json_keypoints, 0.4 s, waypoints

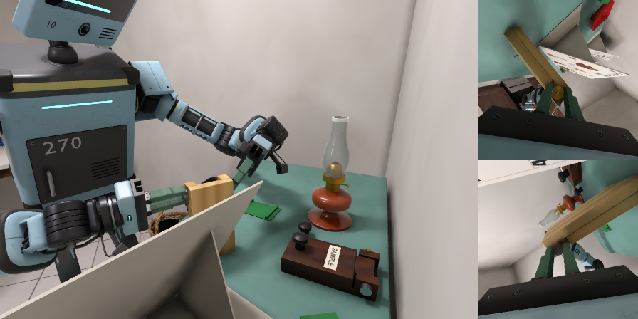R 517 66 1020, 28 96 2, -36 12 -92, 18. L 554 195 1022, 21 -90 -39, 62 -19 76, 22. Base. Camera 983 -201 1283, -68 65 -33, 70 72 -1
{"right": {"points": [484.1, -48.9, 1017.5, 524.2, 64.0, 1037.4, 510.3, 68.7, 1002.1]}, "left": {"points": [529.4, 302.6, 1068.7, 567.2, 190.8, 1038.6, 541.0, 198.7, 1006.2]}, "base": [0.0, 0.0, 0.000]}

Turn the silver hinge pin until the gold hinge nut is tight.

{"right": {"points": [484.0, -48.9, 1017.4, 526.5, 63.7, 1022.5, 508.1, 69.1, 1016.9]}, "left": {"points": [529.0, 302.5, 1068.7, 560.0, 192.6, 1030.3, 547.7, 196.3, 1015.0]}, "base": [0.1, 0.1, 0.000]}
